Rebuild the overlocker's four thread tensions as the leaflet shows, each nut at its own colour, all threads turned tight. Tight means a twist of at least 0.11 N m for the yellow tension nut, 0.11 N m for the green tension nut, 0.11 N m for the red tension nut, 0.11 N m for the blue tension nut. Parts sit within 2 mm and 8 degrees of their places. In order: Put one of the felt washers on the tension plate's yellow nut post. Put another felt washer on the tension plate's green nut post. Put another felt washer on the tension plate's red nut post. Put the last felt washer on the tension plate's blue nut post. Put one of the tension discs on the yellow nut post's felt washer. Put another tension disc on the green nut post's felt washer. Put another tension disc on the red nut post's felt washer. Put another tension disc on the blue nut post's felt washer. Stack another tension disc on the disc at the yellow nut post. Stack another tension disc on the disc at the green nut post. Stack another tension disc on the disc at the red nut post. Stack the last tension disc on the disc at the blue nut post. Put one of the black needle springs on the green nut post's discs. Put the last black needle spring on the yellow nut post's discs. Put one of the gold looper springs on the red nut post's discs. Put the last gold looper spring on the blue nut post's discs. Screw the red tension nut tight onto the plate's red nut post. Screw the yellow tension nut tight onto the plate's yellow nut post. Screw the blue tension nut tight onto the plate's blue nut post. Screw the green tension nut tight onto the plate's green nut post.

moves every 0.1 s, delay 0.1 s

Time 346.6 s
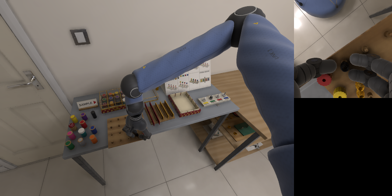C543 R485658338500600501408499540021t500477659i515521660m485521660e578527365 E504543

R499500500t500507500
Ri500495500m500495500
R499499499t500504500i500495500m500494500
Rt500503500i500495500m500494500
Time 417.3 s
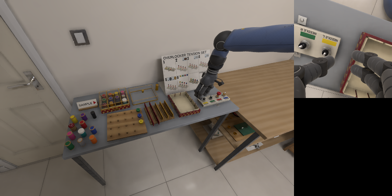C543 R587639401501600500421501439032t500472676i515526678m485526678e651516324 E504543

R448498479500470501500e482493515
R448498479500470501500e479494517
R447499479500471500500e476495519
R446499479500470501500e475495519
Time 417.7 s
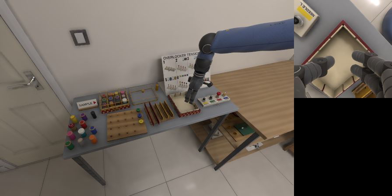C543 R565639393501600500455501411032t500472676i515526678m485526678e642512332 E504543

R447499479499470501500e475497519
R448498478499470501500e475503520
R447499478500471500500
R448498479500471500500
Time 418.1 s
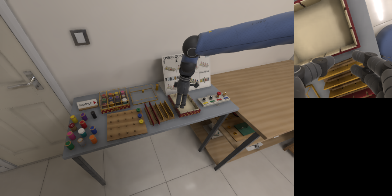C543 R544639384501600500497500400032t500472676i515526678m485526678e630511340 E504543

R446499479500470501500
R447499479500470501500e464496519
R448499479500470501500e461494518
R447498479500471501500e459494517
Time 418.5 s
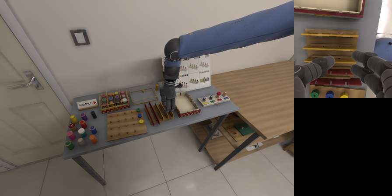C543 R522639376500600500539500408032t500472676i515526678m485526678e614508348 E504543

R447499479500471501500
R448501479500470500500
R449504479500470500500
R456512482500471501500e459504514
